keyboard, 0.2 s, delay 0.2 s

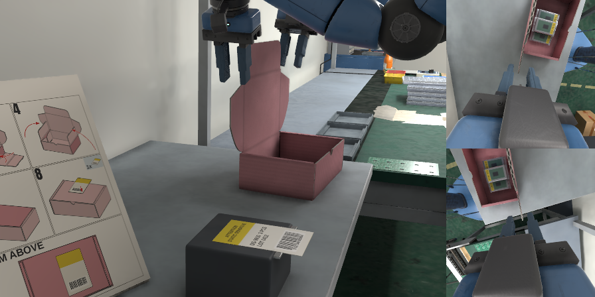R 162 120 1307, -18 95 -26, -90 -5 44, 29. L 24 120 1016, 9 95 30, 92 4 -40, 30. Base. Camera 358, 0 25 97, 100 -2 0

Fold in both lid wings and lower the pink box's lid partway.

R> a1 f20 s5 q1 x5 L> d3 f19 w5 x5
